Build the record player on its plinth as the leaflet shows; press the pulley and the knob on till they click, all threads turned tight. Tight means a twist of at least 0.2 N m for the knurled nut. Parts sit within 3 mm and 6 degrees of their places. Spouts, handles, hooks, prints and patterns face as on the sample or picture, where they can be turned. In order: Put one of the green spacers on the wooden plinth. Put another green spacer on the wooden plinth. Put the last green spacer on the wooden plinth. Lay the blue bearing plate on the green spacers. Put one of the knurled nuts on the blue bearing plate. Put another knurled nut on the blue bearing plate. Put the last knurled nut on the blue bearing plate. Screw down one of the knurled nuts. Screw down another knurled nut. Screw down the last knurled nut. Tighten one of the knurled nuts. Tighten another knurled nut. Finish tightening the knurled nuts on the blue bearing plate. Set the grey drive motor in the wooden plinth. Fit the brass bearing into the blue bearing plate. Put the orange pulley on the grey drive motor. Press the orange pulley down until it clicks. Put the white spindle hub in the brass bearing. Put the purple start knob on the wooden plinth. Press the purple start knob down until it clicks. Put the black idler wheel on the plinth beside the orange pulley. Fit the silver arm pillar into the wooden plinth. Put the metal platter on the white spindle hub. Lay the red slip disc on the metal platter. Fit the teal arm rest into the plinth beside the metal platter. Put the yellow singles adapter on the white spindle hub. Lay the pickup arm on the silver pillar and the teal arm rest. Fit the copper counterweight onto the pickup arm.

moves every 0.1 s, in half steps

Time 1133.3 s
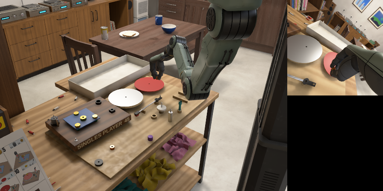C530 R517675605501600501430500572004t519541648i531564650m508565649r486551568e557637505

R410496441498478502500
R410500439498478502500
R412500440500478502500
R412500440500476502500t502511497i499494498m500496499r500500499
R412500440498476500500t502509498
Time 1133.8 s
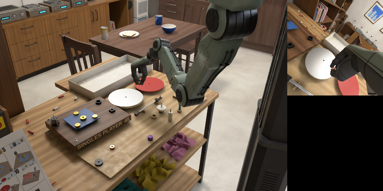C530 R493675588500600500416500555005t519541648i531564650m508566650r487552567e550640498

R412500442500478500500t501508498i499495498m500497499
R412500442500478502500t501509497m499495497
R410500439498478502500t502510497i498494498
R410498439498478502500t502512496m499495497
R412500442500478502500t502508498i499495498m500497499
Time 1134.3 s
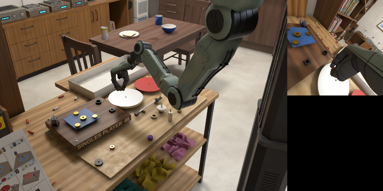C530 R468675571500600500407500536004t519541648i531565651m508565649r487552567e541640494

R414500442500478500500t502509498i499494498
R412500442500478500500t502510497m500496498
R412500440500478502500m500495498
R412498440500478502500t502512496i498493497m499494497
R412498440500478502500
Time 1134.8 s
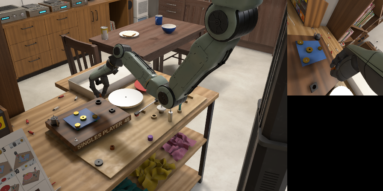C530 R443675554500600501401500515004t519542648i532564650m508566650r487552567e531637492

R412500442498478502500
R412500442498478502500
R412500442500478502500
R412500440500478500500
R412498440500478500500
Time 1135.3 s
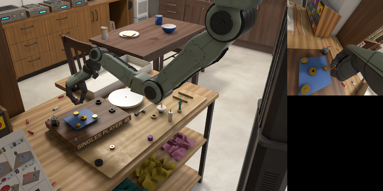C530 R418675537501600500400501493004t519542648i531564650m507565650r487552567e516630492

R412498442500478502500
R414498442500478502500
R416498442500480502500
R427498451500482502500
R446498464500486502500
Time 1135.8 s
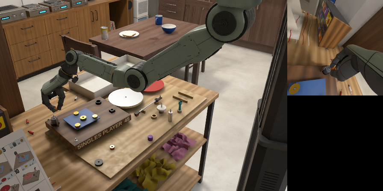C530 R396675522501600500404501474004t519542648i531564650m507565650r487552567e499617491

R471498482
R492500495
R502500500500500502500
hold
R500500502
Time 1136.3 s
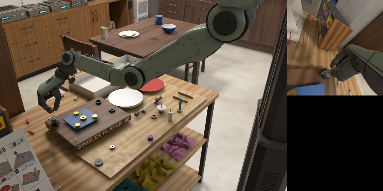C530 R394675520500600500404500472004t519542648i531564650m507565650r487552567e497614491

R500512502
R504524502
R504526502
R502522502
R500512500
